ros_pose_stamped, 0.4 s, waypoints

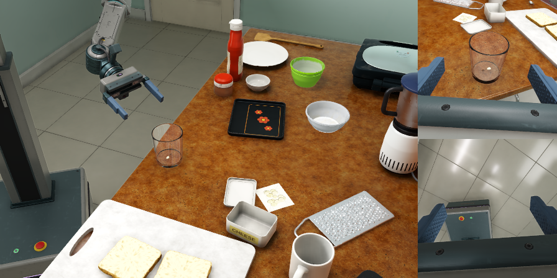R 725 -239 224, 0 0 -100, 0 -100 0, 110. L 399 491 124, 83 47 -31, 50 -87 0, 110. Camera 1413 436 793, -76 18 -62, 24 97 -1
right_pose: {position: {x: 0.7245, y: -0.2392, z: 0.2238}, orientation: {x: 1.000, y: 0.000, z: 0.000, w: 0.001}}
right_gripper: {position: 0.1100}
left_pose: {position: {x: 0.3993, y: 0.4907, z: 0.1244}, orientation: {x: -0.781, y: -0.210, z: -0.569, w: 0.150}}
left_gripper: {position: 0.1100}

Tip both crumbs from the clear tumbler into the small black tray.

right_pose: {position: {x: 0.7246, y: -0.2391, z: 0.2238}, orientation: {x: 1.000, y: 0.000, z: 0.000, w: 0.001}}
left_pose: {position: {x: 0.4778, y: 0.5305, z: 0.0537}, orientation: {x: -0.782, y: -0.207, z: -0.567, w: 0.153}}
